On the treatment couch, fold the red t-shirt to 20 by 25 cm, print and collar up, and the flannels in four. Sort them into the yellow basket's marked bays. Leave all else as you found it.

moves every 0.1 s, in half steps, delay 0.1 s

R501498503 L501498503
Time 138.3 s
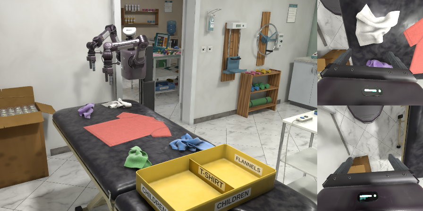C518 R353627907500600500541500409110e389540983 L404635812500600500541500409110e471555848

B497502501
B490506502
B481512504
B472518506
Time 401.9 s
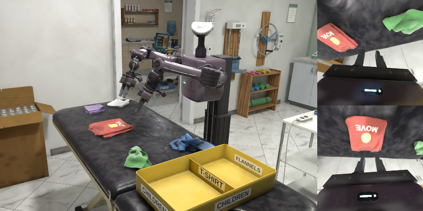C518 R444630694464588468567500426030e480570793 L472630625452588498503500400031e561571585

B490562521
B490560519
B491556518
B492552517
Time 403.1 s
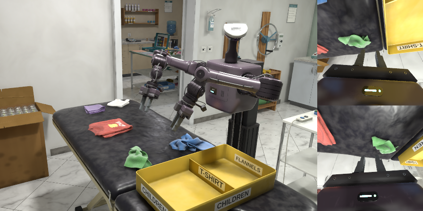C518 R479630630468588464576500435030e503570730 L516630564453588492516500401031e611571534

hold
hold
hold
hold
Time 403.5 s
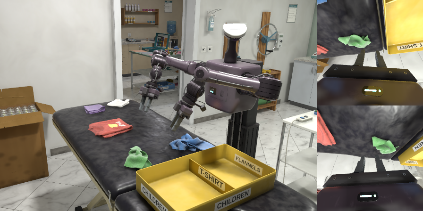C518 R478630630469588463576500435030e503570729 L515630565453588492516500401031e612571534

hold
hold
hold
R499504497 L495502502498508499500
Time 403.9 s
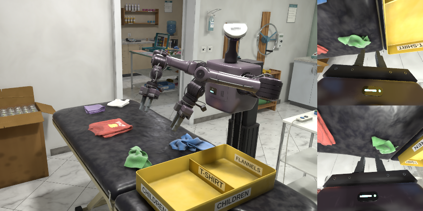C518 R479630630469588463576500435030e503570729 L516630565453588492516500401031e612571534

R496508489 L487506501499518497503
R492514483500498500500 L478512499500526496500
R489520480501496498500 L473518497498532495505
R490524478 L468520497495536496500
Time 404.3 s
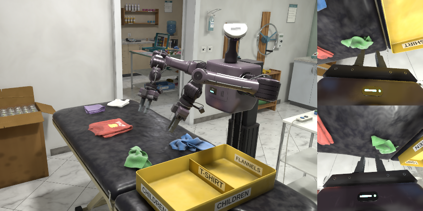C518 R477633627469588463577500436030e502570727 L512632564454589499501499400031e610572534

R490524478502498501500 L470522498498536495500
R490524478502498501500 L470524498498534495500
R491526476500498500500 L468526497498534495505
R489528476500496500500 L468528497498536495500
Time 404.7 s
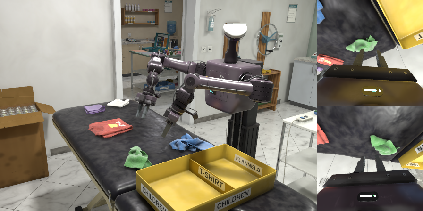C518 R474638622470588464578500437030e500572721 L504638563459591509474497404041e604573535

R486530477 L468530497495536496500e455496520
R487530475501498498500 L467530497495534496500
R489532476501498498500 L467530497498534495505
R488534473500496500500 L465536496498536495500
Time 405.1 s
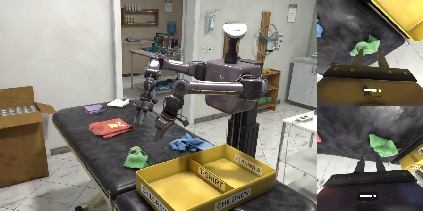C518 R471645616472589464579500439030e498575715 L496645562467593517449497414046e595573539

R488540473502496501500e494510463 L465540496497536497500
R486542472503498499500 L465546496496534494500
R486540472501498498500 L463548495496534494504
R487540475500496500500 L465546496497532497500
